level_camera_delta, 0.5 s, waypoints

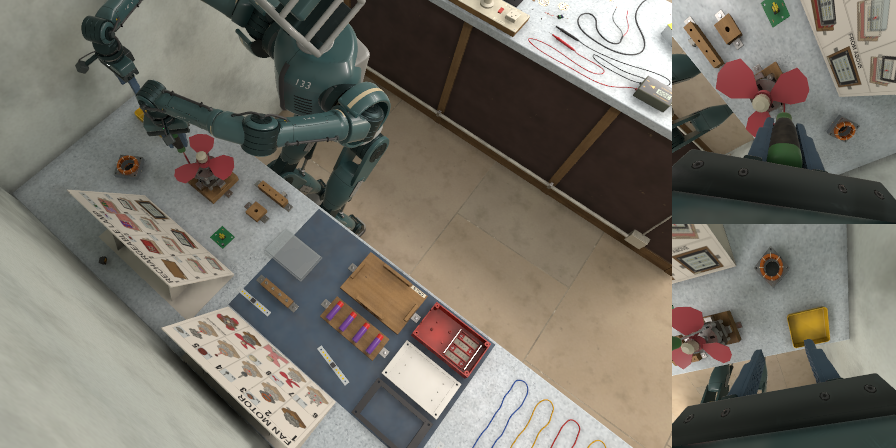R -604 1126 931, 0 100 -1, -76 0 65, 56. L -457 1174 765, 0 100 0, -99 0 -11, 29. Base. Camera 1422, 0 92 40, 100 0 0

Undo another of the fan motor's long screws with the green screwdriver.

R500500500 L499497499500553500472 B500500500
